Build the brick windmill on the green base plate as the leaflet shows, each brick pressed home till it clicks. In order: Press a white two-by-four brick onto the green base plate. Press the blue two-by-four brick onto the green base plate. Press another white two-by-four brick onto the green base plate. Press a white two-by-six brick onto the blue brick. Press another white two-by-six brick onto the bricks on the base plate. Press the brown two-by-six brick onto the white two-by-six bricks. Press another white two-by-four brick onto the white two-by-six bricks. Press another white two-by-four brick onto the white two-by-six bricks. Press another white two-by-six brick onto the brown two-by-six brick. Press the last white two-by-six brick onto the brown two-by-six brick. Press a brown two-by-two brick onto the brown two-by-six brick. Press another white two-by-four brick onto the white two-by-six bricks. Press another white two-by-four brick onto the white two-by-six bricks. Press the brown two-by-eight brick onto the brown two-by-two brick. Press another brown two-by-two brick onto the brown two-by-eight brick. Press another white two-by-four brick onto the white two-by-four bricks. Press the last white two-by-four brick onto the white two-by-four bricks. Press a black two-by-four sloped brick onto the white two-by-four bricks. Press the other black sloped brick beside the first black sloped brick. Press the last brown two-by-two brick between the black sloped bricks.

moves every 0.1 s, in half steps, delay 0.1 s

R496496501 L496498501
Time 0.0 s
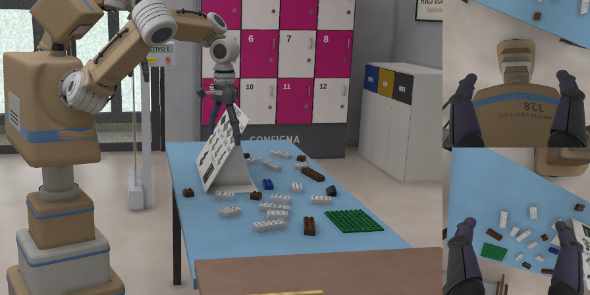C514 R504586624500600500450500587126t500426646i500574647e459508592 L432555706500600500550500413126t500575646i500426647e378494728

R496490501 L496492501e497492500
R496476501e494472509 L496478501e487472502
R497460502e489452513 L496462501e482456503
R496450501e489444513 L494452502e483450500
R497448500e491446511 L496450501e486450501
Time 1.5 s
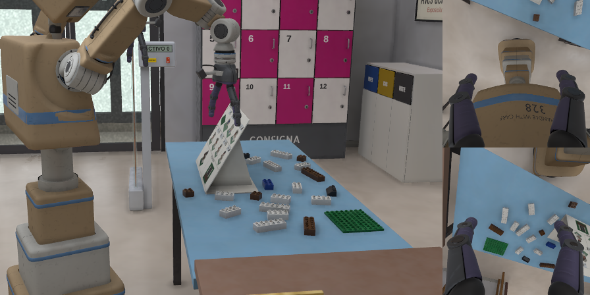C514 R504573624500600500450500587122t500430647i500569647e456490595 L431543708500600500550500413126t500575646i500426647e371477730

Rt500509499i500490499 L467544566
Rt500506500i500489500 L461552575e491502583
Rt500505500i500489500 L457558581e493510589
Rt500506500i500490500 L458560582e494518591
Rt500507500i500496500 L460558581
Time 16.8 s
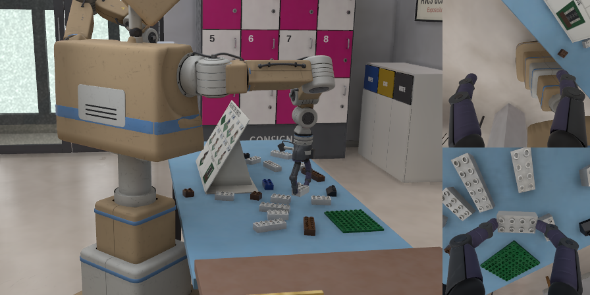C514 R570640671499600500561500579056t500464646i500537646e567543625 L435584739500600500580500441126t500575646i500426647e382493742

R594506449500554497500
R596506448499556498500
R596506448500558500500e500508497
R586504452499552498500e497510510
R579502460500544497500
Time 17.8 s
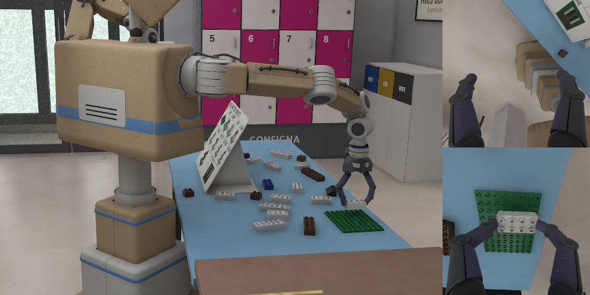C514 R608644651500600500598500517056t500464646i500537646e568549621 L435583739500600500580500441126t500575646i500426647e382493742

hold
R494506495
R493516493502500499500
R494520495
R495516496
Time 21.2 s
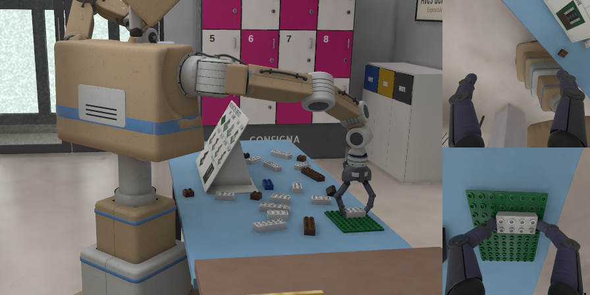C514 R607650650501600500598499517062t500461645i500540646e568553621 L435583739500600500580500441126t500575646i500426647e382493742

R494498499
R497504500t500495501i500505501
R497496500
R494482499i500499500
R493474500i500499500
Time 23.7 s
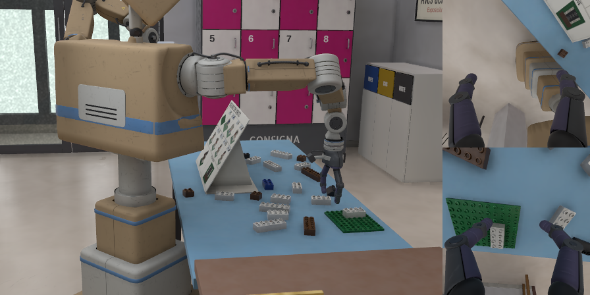C514 R589640657500600500470500595077t500453646i500547647e569541615 L435584739500600500580500441126t500575646i500426647e382493742

R475496506500440500500e500498507
R476496508500440500500
R476496508500442500500e501502509
R476496508500442500500e497504507
R475496506500440500500
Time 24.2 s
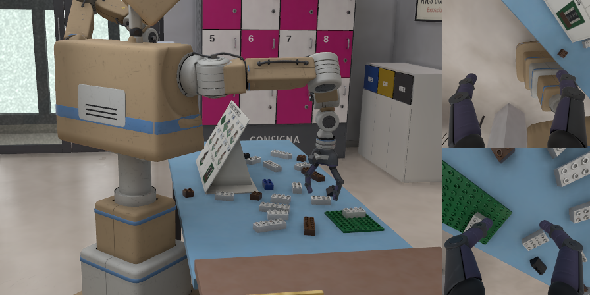C514 R582640660500600500420500560077t500453646i500547647e569541615 L435584739500600500580500441126t500575646i500426647e382493742

R476496508500442500500
R476496508500440500500
R476496508500440500500e500502510
R476496508500440500500e500504510
R476498508500442500500
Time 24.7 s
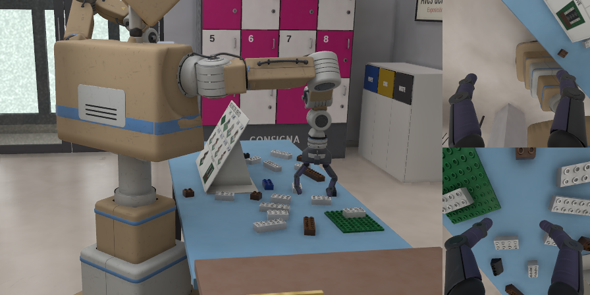C514 R577640662500600500401500514077t500453646i500547647e569540617 L435584739500600500580500441126t500575646i500426647e382493742

R478496506500442500500
R478496506500442500500
R476496508500440500500
R476496508500440500500e498506511
R476496508502440499500
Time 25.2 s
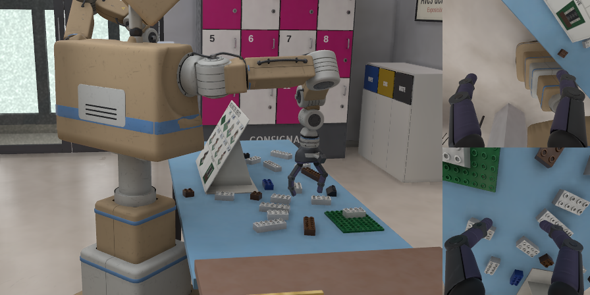C514 R571640664500600500409500459077t500453646i500547647e569539619 L435584739500600500580500441126t500575646i500426647e382493742

R475498506500442500500
R478496506500442500500
R476496508500440500500
R476496508500440500500
R479496505500446500500
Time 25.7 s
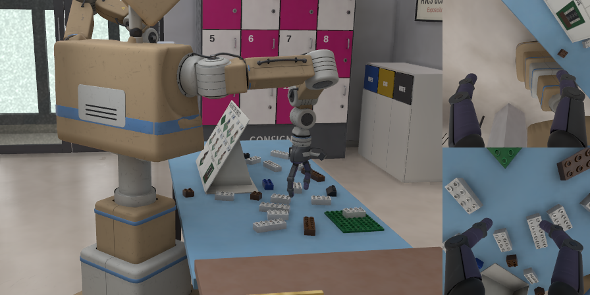C514 R565640666500600500445500417077t500453646i500547647e568539622 L435584739500600500580500441126t500575646i500426647e382493742

R481496504500452500500e499506508
R485498503500464500500
R490498503500478500500
hold
hold
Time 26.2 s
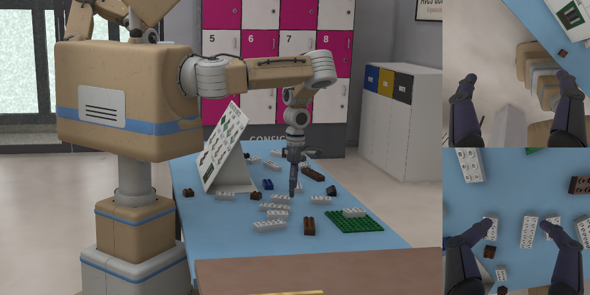C514 R561640668500600500480500402077t500453646i500547647e568539624 L435584739500600500580500441126t500575646i500426647e382493741

hold
B502502505
B509508518
B518515535
B525522550
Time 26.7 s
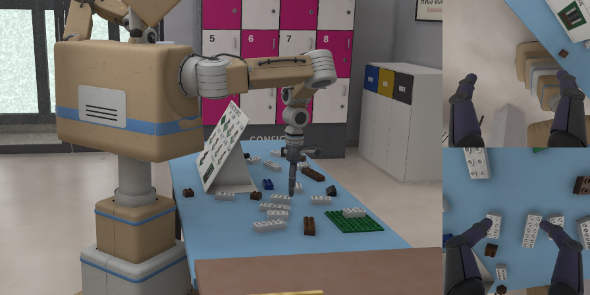C514 R560640672500600500483500401077t500453646i500547647e568539629 L433583740500600501582500442126t500575646i500426647e380493742

B528526558
B528526559
B526523554
B520518541
B512510523
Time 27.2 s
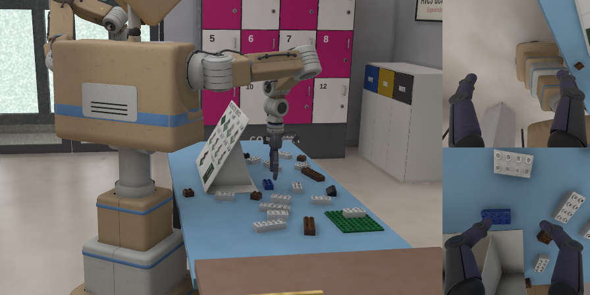C514 R547640720500600499505499400077t500453646i500547647e564539680 L407584759500600500592500462126t500575646i500426647e354493748

hold
hold
hold
hold
hold
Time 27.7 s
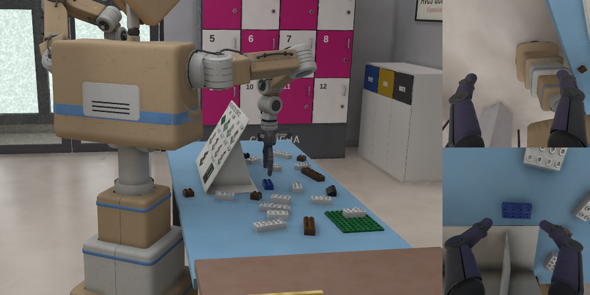C514 R545640724500600500507500400077t500453646i500547647e563539684 L405583759500600501593500464126t500575646i500426647e353493748

hold
hold
hold
hold
hold
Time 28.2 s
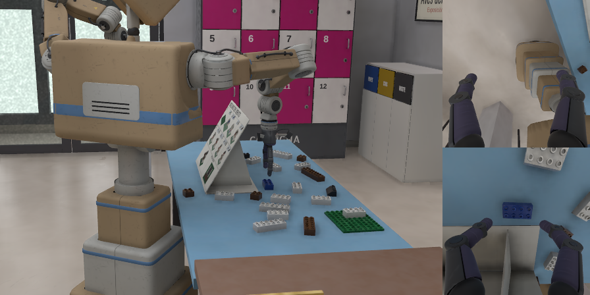C514 R545640724500600500507500400077t500453646i500547647e563539684 L405584760500600500593500464126t500575646i500426647e353493748

R502522496
R504546495
R504550495e498546504
R500540497
R499526498
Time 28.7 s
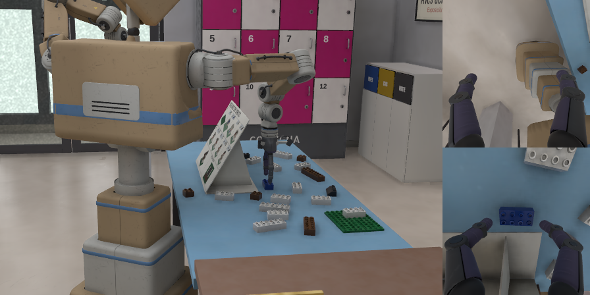C514 R546648724500600499508499400077t500453646i500547647e563545684 L405584760500600500593500464126t500575646i500426647e353493748

R497512500
hold
R499498498
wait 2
Rt500504500i500495500
hold
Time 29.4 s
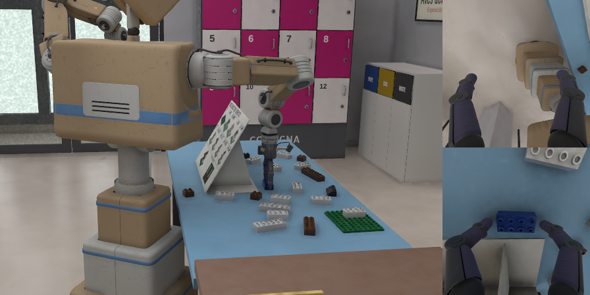C514 R546652724500600500507500400077t500453646i500547647e563548685 L405584760500600500593500464126t500575646i500426647e353493748

Ri500495500
Rt500504500i500495500
Rt500504500i500495500
Rt500504500i500495500
Rt500505500i500495500
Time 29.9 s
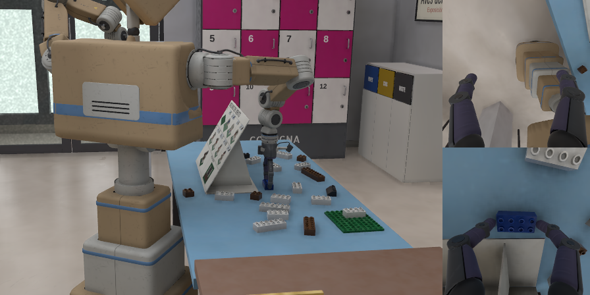C514 R546652724500600500507500400064t500459646i500540647e563548685 L405584760500600500593500464126t500575646i500426647e353493748

Rt500505500i500499500
Rt500513498i500482497
Rt500525493i500462488
Rt500535488i500448477
hold
R499490498t500535487i500448476
R500476497
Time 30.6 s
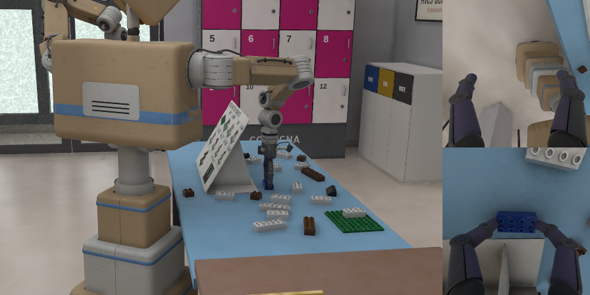C514 R546652724500600500507500400056t500464646i500537646e563548685 L405584760500600500593500464126t500575646i500426647e353493748

R509460496500504500500t500535488
R526448491500514500500
R548450488500526500500
R567466483500540500500
R580482481500552500500
